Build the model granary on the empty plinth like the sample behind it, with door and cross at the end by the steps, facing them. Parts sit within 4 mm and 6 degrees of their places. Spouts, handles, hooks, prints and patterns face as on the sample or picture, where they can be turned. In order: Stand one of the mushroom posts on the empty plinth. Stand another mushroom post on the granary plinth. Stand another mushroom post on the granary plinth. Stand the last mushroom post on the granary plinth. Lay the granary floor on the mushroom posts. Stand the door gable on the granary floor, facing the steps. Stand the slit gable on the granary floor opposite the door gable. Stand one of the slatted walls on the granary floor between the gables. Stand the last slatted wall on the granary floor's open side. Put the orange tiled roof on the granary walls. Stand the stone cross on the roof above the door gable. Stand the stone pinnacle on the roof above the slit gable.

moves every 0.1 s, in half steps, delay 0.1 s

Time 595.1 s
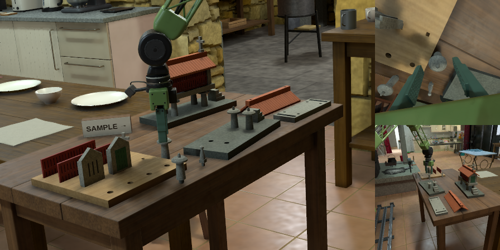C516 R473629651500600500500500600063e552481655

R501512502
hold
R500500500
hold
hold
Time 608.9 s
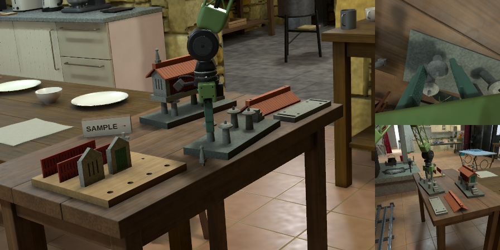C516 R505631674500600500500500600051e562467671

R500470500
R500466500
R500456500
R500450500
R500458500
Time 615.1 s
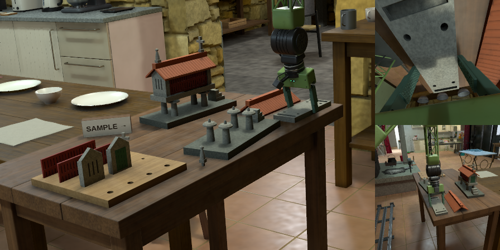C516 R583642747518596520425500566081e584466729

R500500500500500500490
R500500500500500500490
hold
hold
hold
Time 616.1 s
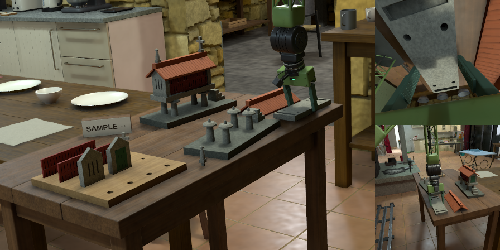C516 R583639747518596520425500566080e586463729

R471412472502496499500
R455416456500496500500
R441432442500494500500
R433448436
R426466431501496502500
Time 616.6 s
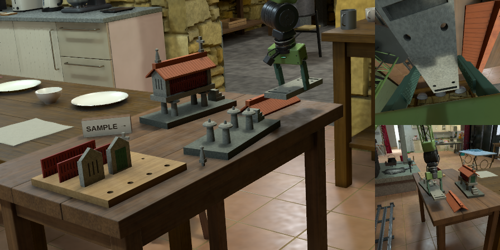C516 R574619738518596521423500564080e596448713

R424478428500496500500
R424484425500494500500
R421488425
R423490427500496503500
R423492427498494501500
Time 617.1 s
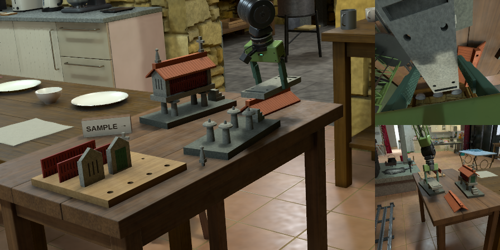C516 R554613718517596522420500561080e592448696

R424492425500494500500
R421494425
R421498425500496500500
R424502428500494500500
R432510435
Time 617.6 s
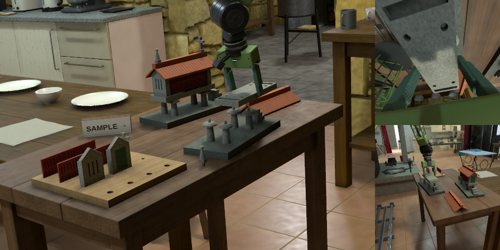C516 R532612698516596522418501557080e584454681

R444518445500496503500
R466522469
R487520488
R499512498500500500500
R500502500
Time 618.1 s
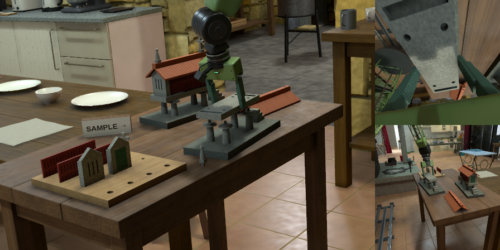C516 R520617686514596523416500555080e577461673

hold
hold
hold
R501498502
R500502500502500499500
R500504500
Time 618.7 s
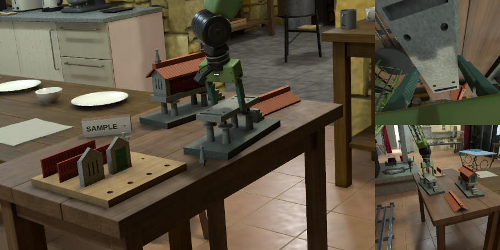C516 R520619686515596523416500555080e576462673

R502504499
R502504499
R500506500
R500506500
R500504500
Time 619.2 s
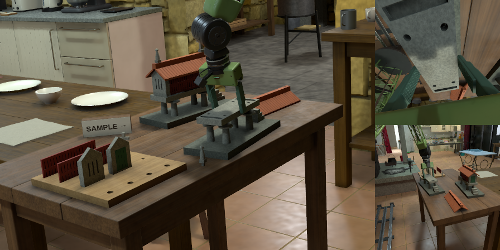C516 R520621686515596523416500555080e575464673

R500502500
R500504500
hold
R500496500
hold
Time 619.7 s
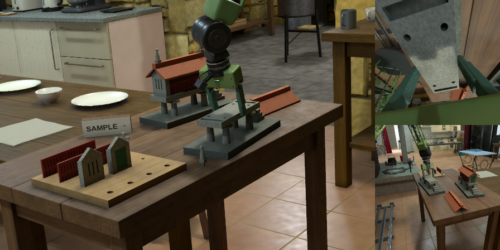C516 R520622686515596523416500555080e574464673

hold
hold
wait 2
R500500500500500500512
hold
hold
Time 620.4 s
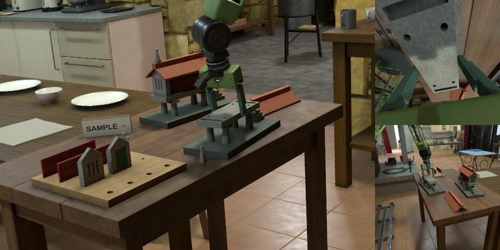C516 R520622686515596523416500555092e574464673

hold
hold
hold
R500486500
R497472497
R485462489498500501500
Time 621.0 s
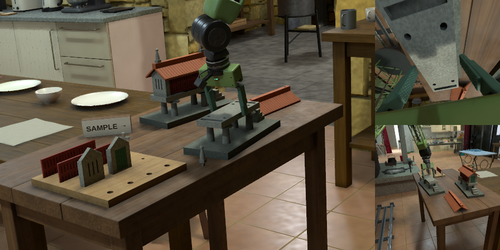C516 R520620686515596523416500555092e574464673

R468462477497502503500
R444468458495504504500
R423478442494504505500
R409488433492504506500
R408492431492504506500
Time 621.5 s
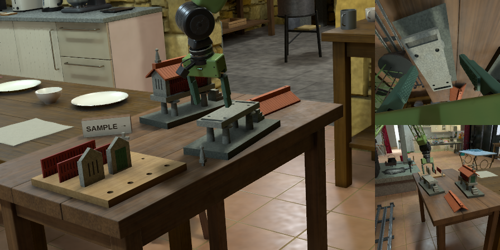C516 R506612675512597519418500557092e575463669

R409496433492504506500
R408500431492504506500
R408500431491504508500
R409500433491504508500
R409500433492504506500
